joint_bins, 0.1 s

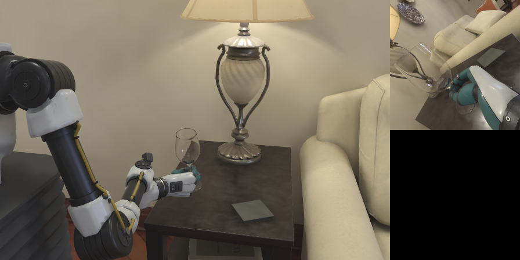R joints -4 22 108 123 45 -15, 513 -373 95, 99 0 -12, 0 -100 0, 2, tips 15 38 124, 24 54 125, 6 56 125, -10 43 56, -22 42 51. Torso joints 209. Camera -635 -636 671, 92 19 -35, 21 -98 0

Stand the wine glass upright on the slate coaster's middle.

125 139 127 132 129 137 1 128 128 128 128 128 128 128 128 128 128 128 128 128 128 128 128
